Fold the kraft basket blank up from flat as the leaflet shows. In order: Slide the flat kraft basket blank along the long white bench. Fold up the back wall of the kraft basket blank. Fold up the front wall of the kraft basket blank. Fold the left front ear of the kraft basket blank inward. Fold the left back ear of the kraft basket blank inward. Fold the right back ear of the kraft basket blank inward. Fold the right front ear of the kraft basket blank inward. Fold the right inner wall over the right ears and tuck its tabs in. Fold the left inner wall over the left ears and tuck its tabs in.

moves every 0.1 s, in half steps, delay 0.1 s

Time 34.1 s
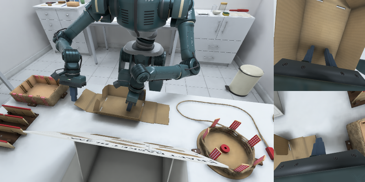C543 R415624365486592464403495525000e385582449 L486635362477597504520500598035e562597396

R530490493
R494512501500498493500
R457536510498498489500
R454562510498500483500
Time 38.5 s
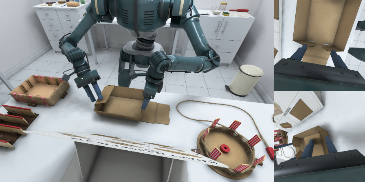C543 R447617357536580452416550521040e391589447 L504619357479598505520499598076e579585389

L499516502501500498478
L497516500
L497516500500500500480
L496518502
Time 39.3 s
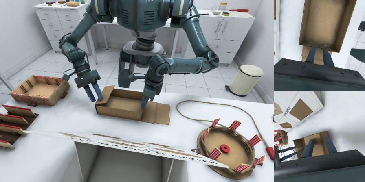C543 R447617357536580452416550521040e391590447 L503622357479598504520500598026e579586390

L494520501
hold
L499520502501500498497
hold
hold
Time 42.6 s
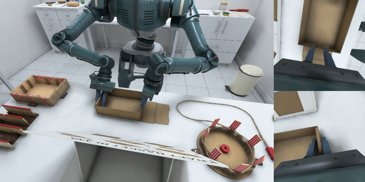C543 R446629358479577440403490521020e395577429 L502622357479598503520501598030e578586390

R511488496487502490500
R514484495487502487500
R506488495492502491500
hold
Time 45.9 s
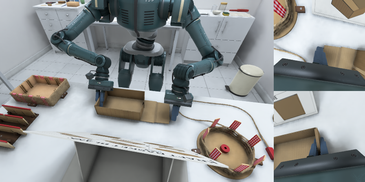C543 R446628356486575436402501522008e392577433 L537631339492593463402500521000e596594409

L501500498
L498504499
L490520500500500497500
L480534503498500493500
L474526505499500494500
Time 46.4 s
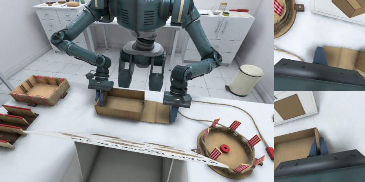C543 R446628356486575436402501522008e392577433 L535634339494593463402502520000e595595409

L470508507
L470498507
L475488506
L479478504
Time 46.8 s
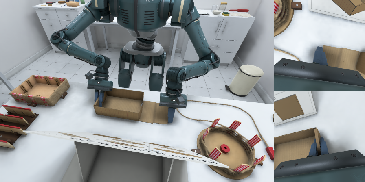C543 R445628357485575436403499522008e391577433 L533634340498592462402506519000e592596407

L478472506
L475470506
L472468507
L468472509
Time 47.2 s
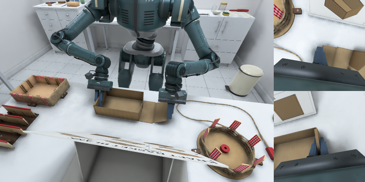C543 R445628357485575436402499522008e391577433 L531628340497592462402505520000e591595405

L466476509e485494483
L466480509e491484478
L474490508e501478478
L510510500504500505500e532476497
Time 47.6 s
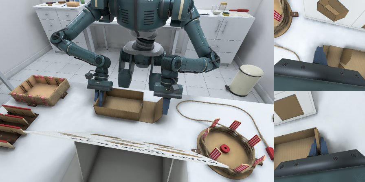C543 R445628357485575436402499522008e391577433 L525621341496592462402504520000e588593401

L547530491503500510500
L548556489503500515500
L527568491504500521500
L502546497504500518500
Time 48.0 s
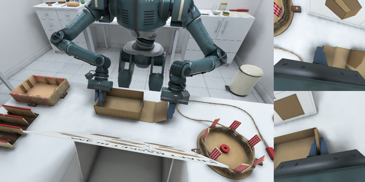C543 R445628357486575436402500521008e391577433 L533630340488593464402495520000e597590404

L483514502503502512500
L472488504502502517500
L465476506505502526500
L460474510506502532500
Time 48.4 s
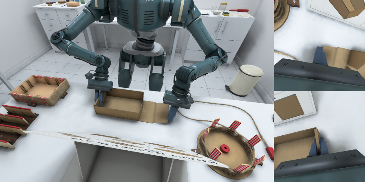C543 R445628357485575436402499522008e391577433 L533632340478591466403483519000e600591408

L452480511507502533500
L446492514509504532500
L458494506506502525512
L471492505504500518500
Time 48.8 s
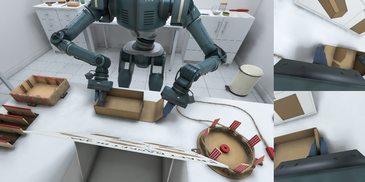C543 R445628357486575436402500522008e391577433 L524628342457585470410461519000e600592410

L479490504503500512528
L476480505502502511500
L476472505502500511540
L471470505501500508500
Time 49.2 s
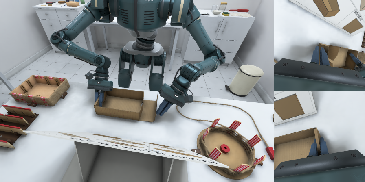C543 R445628357486575436402500522008e391577433 L519624343449581472414452518011e600593411

L464472505
L457476507
L450482510
L444492510
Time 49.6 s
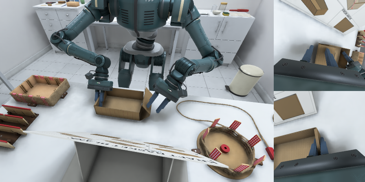C543 R445628357486575436402500521008e391577433 L511618345447580472415450518040e596594408

L444498510
L451506508
L460510507
L476508505
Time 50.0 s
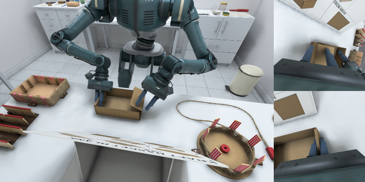C543 R445628357486575436402500521008e391577433 L499617347447580472415450518040e587596404

hold
L498502499
hold
L498504499500500500497
L500510500496496495500
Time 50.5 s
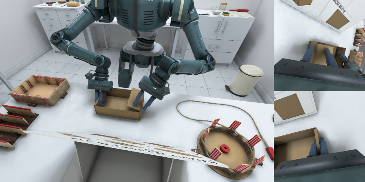C543 R445628357486575436402500521008e391577433 L497618347447580472415450518040e585597403

L500518503490490490500
L500524503485490481500
L499524502482492474500
L499522502482494471500
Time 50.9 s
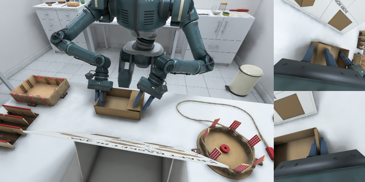C543 R445628357486575436402500521008e391577433 L497621348455581464411458517037e584598404

L500520500480496470496
L498520499479496471500
L498518499479496471493e483486477
L500518500480498470500e498446443
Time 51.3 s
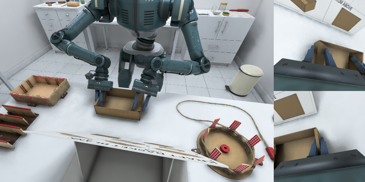C543 R445628357486575436402500521008e391577433 L497624348474582449403481518033e578600403

L503518500481500473490e501418423
L511516498483500477500e499414429
L514512498486500482490e494426445
L517512498493500487490e497454470
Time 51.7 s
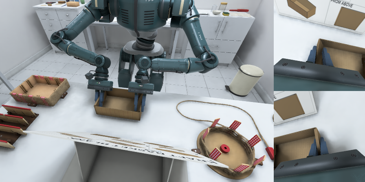C543 R445628357486575436402500521008e391577433 L498626348491576435402504518020e578585389

L514512498e503482490
L512516497e504494498
L510520497e501496498
L507524498e497496498
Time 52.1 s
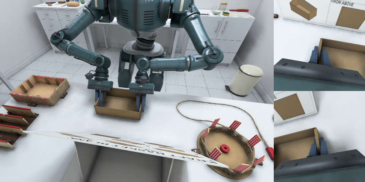C543 R446628357486575436402500521008e391577433 L499627348494573432402510519012e578578385

R501516498497502500513 L507530498e497498498
R502512497497498500500 L507534498e497498498
R505510494496496499500 L505538496501500498504e498500499
L502538497e497504500
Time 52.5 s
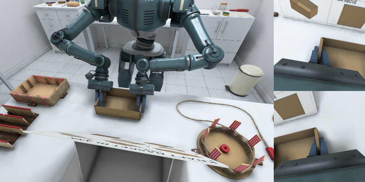C543 R446628357487576436402500520008e391577433 L500629348495574433402510518012e577576384

L502536497e496508502
hold
R502508494496498502506 L501530496492500501505
R501502496 L499514494491500506500
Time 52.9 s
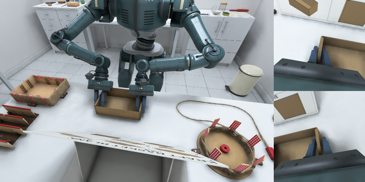C543 R446628356488575435402501519021e391577433 L500630349496577436402510518016e576575382

R499496494 L496498495490500510508
R499496494 L492488497490498513500
L488484499493498515500
L490488500496500512500
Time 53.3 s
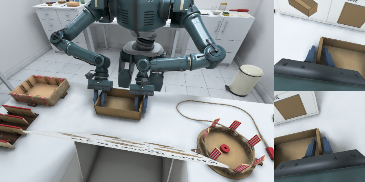C543 R446627356488575435402500518024e391577433 L499629348492576435402505518029e578575383

hold
hold
hold
hold
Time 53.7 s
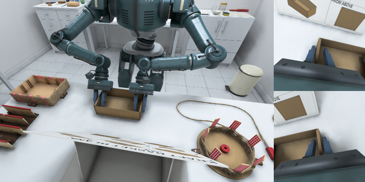C543 R446627356488574434402500518024e391577433 L498627348488574434402500518029e579575383

hold
R500500503
hold
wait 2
R498468506500500500507 L506470505500500500506
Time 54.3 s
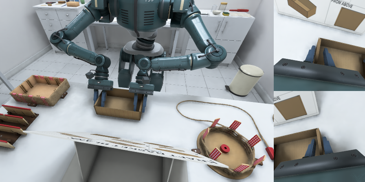C543 R446627356488574434402500518024e391577433 L498627348488574434402500518029e579575383

R496436512500500500515e484468498 L513438510500500500512
R493426520e479462501 L518428516
R489432527500500500509 L520434523500500500506
R488436536 L526440532
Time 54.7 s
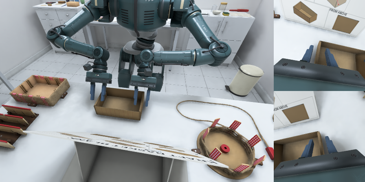C543 R446616359488574434402500518039e388571433 L500616350488574434402500518041e582571383

R488440542500500500503 L528444536500500500503
R490456540 L525458534
R493472530 L517474523e513484500
R495488516 L509490512
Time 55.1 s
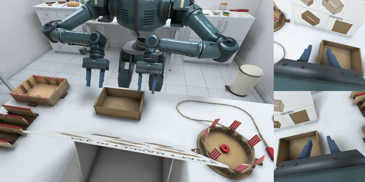C543 R443603367488574434402500518050e383566437 L506604358488574434402500518050e587566383

L504498505
hold
hold
hold
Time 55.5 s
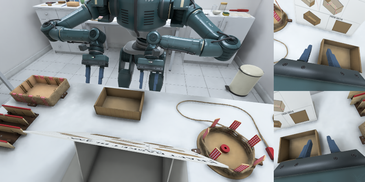C543 R443602369488574434402500519050e382565438 L507603360488574434402500518050e588565383

hold
hold
hold
hold
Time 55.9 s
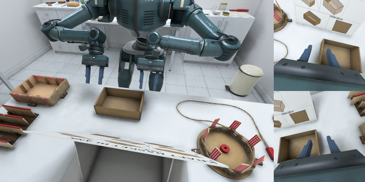C543 R443602369488574434402500519050e382565438 L507603360488574434402500518050e588565383

hold
hold
hold
hold
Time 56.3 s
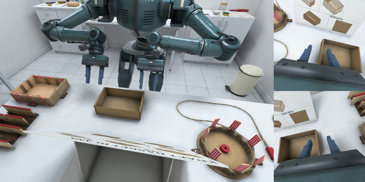C543 R443602369488574434402500519050e382565438 L507603360488574434402500518050e588565383

done
